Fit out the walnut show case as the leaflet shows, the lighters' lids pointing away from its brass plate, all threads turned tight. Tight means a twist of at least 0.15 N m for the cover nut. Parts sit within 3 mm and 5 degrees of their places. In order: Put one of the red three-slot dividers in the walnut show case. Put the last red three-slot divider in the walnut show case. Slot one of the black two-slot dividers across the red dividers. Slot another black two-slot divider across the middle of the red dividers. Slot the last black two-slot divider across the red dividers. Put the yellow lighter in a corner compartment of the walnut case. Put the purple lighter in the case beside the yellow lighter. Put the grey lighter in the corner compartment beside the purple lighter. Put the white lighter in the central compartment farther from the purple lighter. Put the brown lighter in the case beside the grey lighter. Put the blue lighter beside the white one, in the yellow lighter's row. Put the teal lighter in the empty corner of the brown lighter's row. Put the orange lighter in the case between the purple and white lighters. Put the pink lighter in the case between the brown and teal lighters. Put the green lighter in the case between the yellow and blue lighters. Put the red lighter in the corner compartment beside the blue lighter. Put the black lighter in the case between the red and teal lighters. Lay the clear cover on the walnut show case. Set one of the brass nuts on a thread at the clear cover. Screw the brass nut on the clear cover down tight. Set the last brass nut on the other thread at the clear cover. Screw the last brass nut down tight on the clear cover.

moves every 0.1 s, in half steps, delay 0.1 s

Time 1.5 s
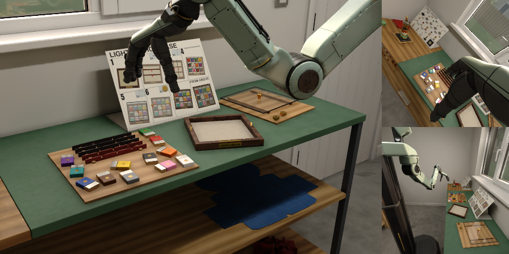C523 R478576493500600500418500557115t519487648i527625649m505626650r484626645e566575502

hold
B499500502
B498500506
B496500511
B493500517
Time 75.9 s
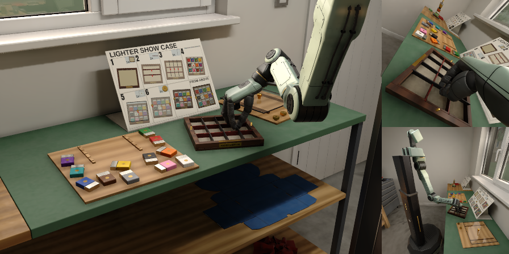C523 R542649599491600496402491484000t520546648i530564650m508564650r486552567e582601526

R500508502
R500508500498500500500t501508497i499495497m500496498
Rt500503499i500498499m500499499
Rt500499500i500501500m500501500
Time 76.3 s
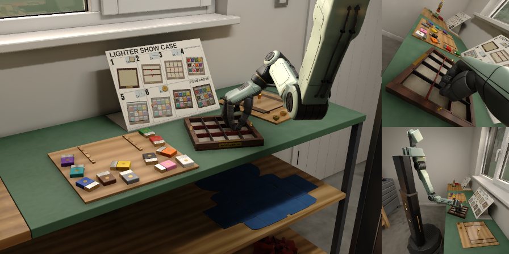C523 R542650600491599494402490484000t520546648i531564650m508565650r486552567e582600527

hold
R500502500t500499500i499501500m500501500
Rt500499500m500501500
Rt500496500i500503500m500503500
Rt500495500i500504500m500504500
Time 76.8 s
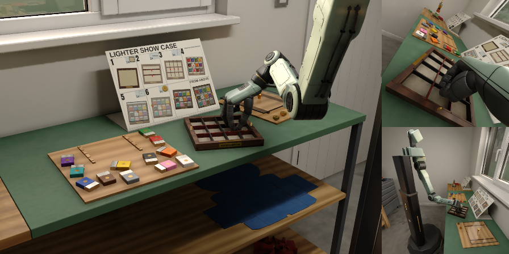C523 R542650600491599494402491484003t520545648i530566650m508567650r486552567e582600527

Rt500494500i500503500
R500500500t500494501
Rt500494501
hold
hold
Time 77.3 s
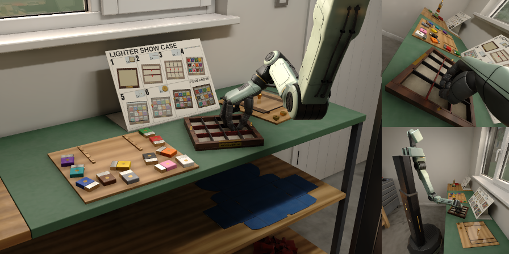C523 R542650600491599494402491484010t520541648i530569650m508570650r486552567e582600527

R500494500
R500484500
R500472500t500501500i500502500r500499504
R500464500t500503500r500497507
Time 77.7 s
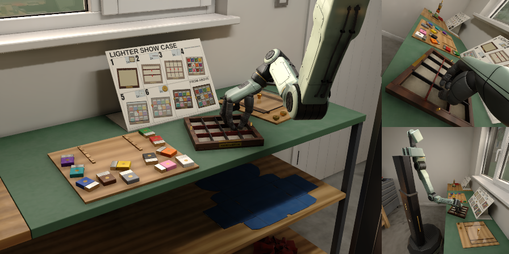C523 R542647600491599495402491484013t520538649i530569650m508570650r486552568e582600527

R500458500t500504500r500497509
R500458500r500498508
R500466500
R500476500r500500503
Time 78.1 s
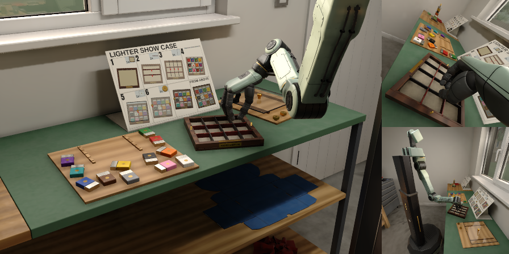C523 R542638600491599495402491484010t520542649i530571650m508570650r486548578e582600528

R500486500
Ri501500500
hold
hold
Rt499498500i500503500
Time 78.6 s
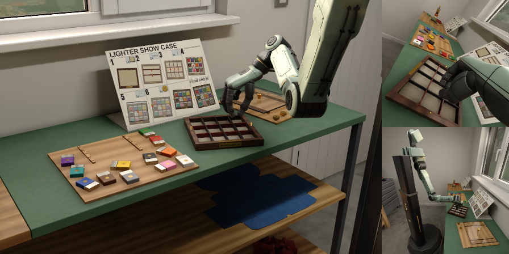C523 R542637600491599494402490484010t520542649i531571650m508570650r486548579e582600529

Rt499487503i499516503m499493493
Rt499468503i498534503m498480471
Rt500456501i494543500m499481451
Rt501459496i491538495m500492452
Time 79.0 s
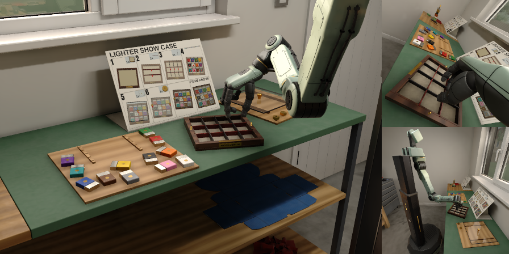C523 R542637600491599494402490484044t519514652i529603654m506551621r486548579e582600529

Rt501473496i492522495m501500471
Rt500487497i494509497m501501490
Rm501501496
hold
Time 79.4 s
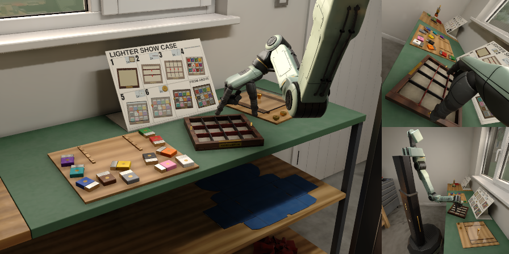C523 R542637600491599494402490484082t519487647i520625649m508551592r486548579e582600529

R495500494500502500500t500507501i499499500m500501498
R475498479498514498500t500510501i500495501
R449496462494528497500t500512501i500492502
R425496442492540497500t500511500i500490501
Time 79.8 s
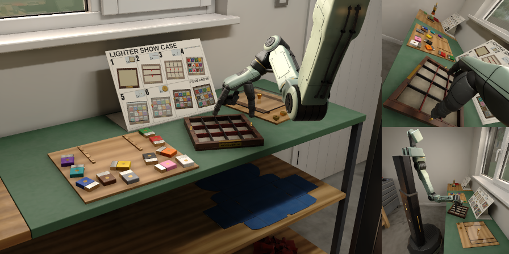C523 R536636595492599493400492495071t520496649i520620649m508552590r486548579e580602523

R409496430490550499500t500511500i500489500
R403496425488554501500t500511500i500489500
R405496426488554501500t500510497i500490500
R411498430488552503500t501511490i500490496
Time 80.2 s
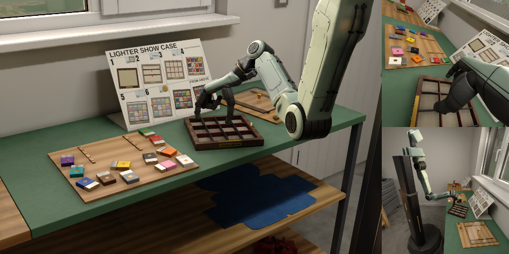C523 R513635578489599487408495539048t520512647i520604650m508552590r486548579e578608504

R414500433489548505500t502512483i500489490
R420502435491546507500t502509483i501490485
R424502438493544507500t501507489i502491484
R427502442493542507500t501505496i502493492
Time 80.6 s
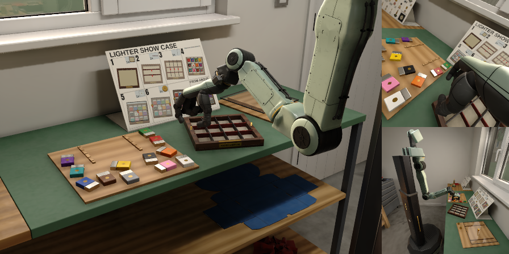C523 R498635565482597485425496565030t522523630i521591635m508552590r486548579e581609491

R431504446493540507500t500506498i499501505m500500499
R433506445493538507500t500501500i500500499
R434506447493536507500i501498497
R436508447495536507500t500499500i501498494
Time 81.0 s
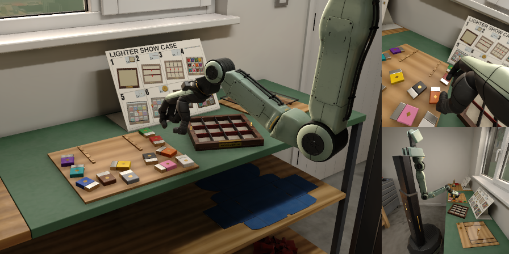C523 R482636554474596487447497585025t522527629i522589632m508552589r486548579e582609487

R433508445495538509500i500498498m500500501
R433508445495538509500
R433510445495538509500i500498500
R431510444495540509500
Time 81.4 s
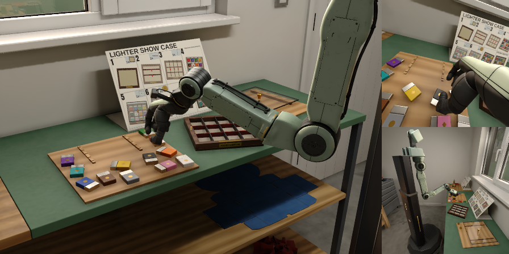C523 R467638542465593493474498597024t522527628i522587630m508552590r486548579e577609488

R433516445495538509500
R438524449495536509500
R451532459497528506500
R475534479498514504500
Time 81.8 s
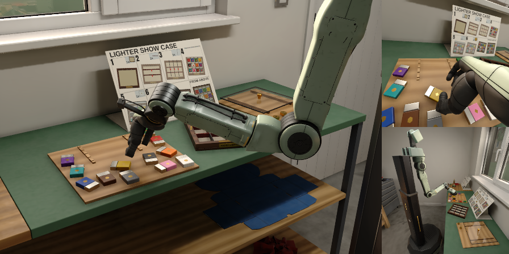C523 R454643531459591501501499600024t522527628i522586631m508552590r486548579e565608488

R495528494
R502514500
hold
hold
